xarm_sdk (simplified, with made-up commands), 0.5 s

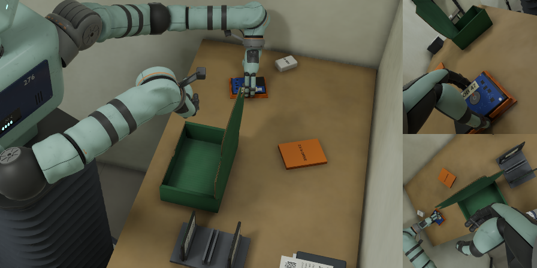R 411 231 327, -44 86 -25, 34 -9 -94, 30, tips 12 18 104, 17 61 105, 3 60 105. L 343 601 15, -1 -3 -100, -61 79 -2, 66, tips 13 0 105, 18 -79 106, 3 -79 105. Base. Camera 958 -496 1211, -38 54 -75, 81 58 0
right.set_servo_cartesian([410.5, 231.0, 327.5, -104.8, -14.5, 31.0])
right.set_gripper_position(312)
right.move_thumb(12.2, 18.4, 104.0)
right.move_index(17.4, 60.8, 105.3)
right.move_middle(3.3, 60.3, 105.0)
left.set_servo_cartesian([343.3, 601.2, 15.2, -179.0, -1.8, -142.4])
left.set_gripper_position(701)
left.move_thumb(12.7, -0.3, 105.2)
left.move_index(17.8, -79.4, 106.0)
left.move_middle(3.2, -79.4, 104.8)
base.move(0.0, 0.0, 0.0)

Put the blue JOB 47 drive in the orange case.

right.set_servo_cartesian([411.1, 231.9, 327.2, -104.8, -14.4, 31.0])
right.set_gripper_position(315)
right.move_thumb(12.4, 18.1, 104.0)
right.move_index(17.4, 60.9, 105.3)
right.move_middle(3.3, 60.4, 104.9)
left.set_servo_cartesian([343.2, 601.5, 11.8, -179.4, -2.1, -142.4])
left.set_gripper_position(763)
left.move_thumb(12.8, 2.2, 105.2)
left.move_index(17.8, -82.6, 106.0)
left.move_middle(3.2, -83.9, 106.4)
